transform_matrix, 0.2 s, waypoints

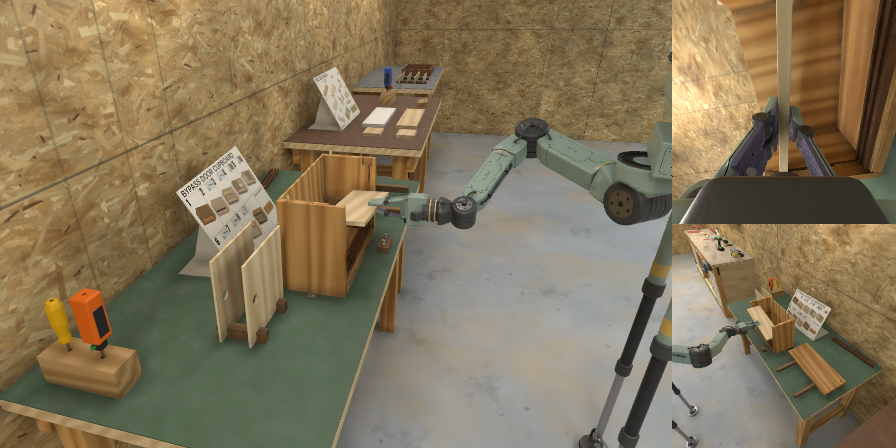R 862 149 183, 98 20 -3, -6 16 -98, 12. Base. Camera 391 1267 731, 42 -79 -45, -89 -46 -2
matrix: 0.189 -0.063 0.980 0.862 -0.967 0.164 0.197 0.149 -0.173 -0.984 -0.030 0.183; gripper: 0.012
base: 0.000 0.000 0.000

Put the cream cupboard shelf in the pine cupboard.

matrix: 0.204 -0.059 0.977 0.940 -0.965 0.155 0.211 0.164 -0.164 -0.986 -0.026 0.179; gripper: 0.000
base: 0.000 0.000 -0.001
